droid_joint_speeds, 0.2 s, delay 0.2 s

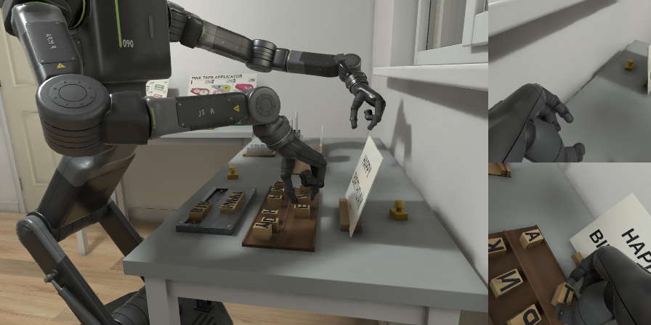R joints 45 27 -63 89 42 -55 13, 501 -46 35, 0 -1 -100, 75 66 -1, 14, tips 15 26 124, 15 66 125, 7 44 71, -10 40 63, -21 40 57. L joints 62 48 -64 53 116 -57 -24, 585 320 132, -18 -48 -86, -94 35 0, 19, tips 15 -23 124, 15 -70 125, 6 -44 75, -10 -40 66, -21 -39 60. Torso joints 312. Base. Camera 674 -733 292, -39 88 -25, 92 40 -4

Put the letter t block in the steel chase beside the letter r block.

[-0.43, 0.33, 0.06, 0.94, -0.79, -0.39, 1.03, 0.99, 0.000, 0.000, 0.000, 0.000, 0.000, 0.000, 0.000, 0.000, -0.009, 0.000, 0.000, -0.008, -0.003, 0.000, -0.008, -0.01, -0.01, 0.00, -0.02, 0.00, 0.00, -0.02, 0.80, 0.000, 0.000, 0.000, 0.000, 0.000, 0.000, 0.000, 0.000, 0.000, 0.000, 0.000, 0.000, 0.000, 0.000, 0.000, 0.006, 0.000, 0.000, 0.00]
